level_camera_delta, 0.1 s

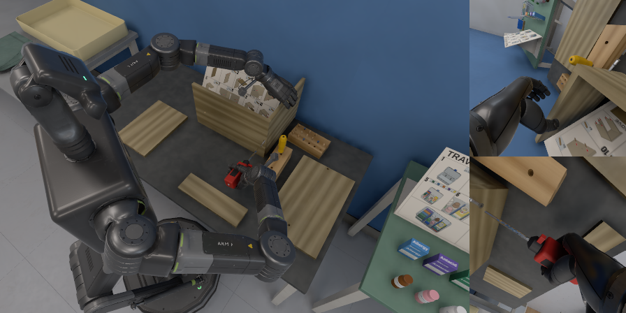R -11 933 580, -73 26 64, 24 96 -12, 2, tips 15 35 121, 21 57 122, 5 47 121, -12 51 119, -28 75 108. L 193 775 806, 29 86 42, -73 -8 67, 56, tips 14 -11 124, 21 -82 126, 4 -82 125, -13 -83 122, -27 -85 109. Base. Camera 1050, 0 83 56, 100 0 0

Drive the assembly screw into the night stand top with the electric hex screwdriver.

R501500499500500500498t503537481i499478490m500495497r501494498l501498500 L500499499500500500501t500499500i500500500m500500500r500500500l500500500 B500500500
